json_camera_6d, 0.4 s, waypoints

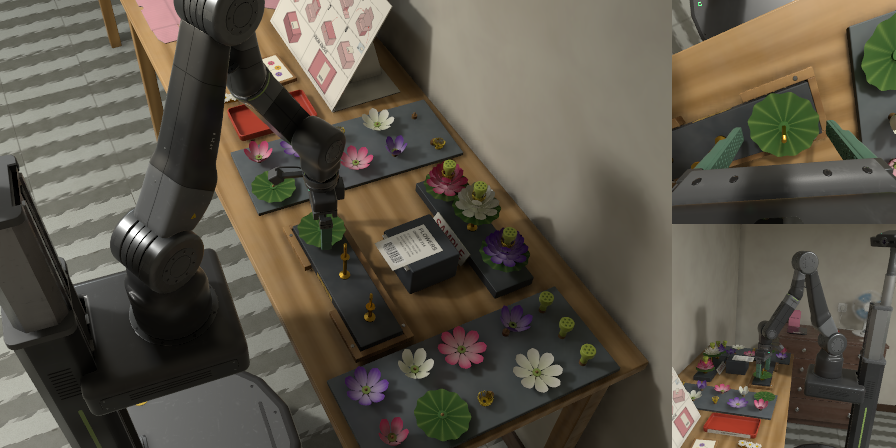R -30 -4 1570, 0 65 76, -18 -75 64, 110. Base. Camera 2060, 0 -65 -76
{"arm": {"position": [-0.030, -0.004, 1.570], "rotation": [-0.984, 0.131, -0.117, -0.176, -0.750, 0.637], "gripper": 0.110}, "base": [0.000, 0.000, 0.000]}

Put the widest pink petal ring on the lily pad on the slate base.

{"arm": {"position": [-0.005, -0.031, 1.498], "rotation": [-0.987, 0.119, -0.106, -0.160, -0.752, 0.639], "gripper": 0.104}, "base": [0.000, 0.000, 0.000]}
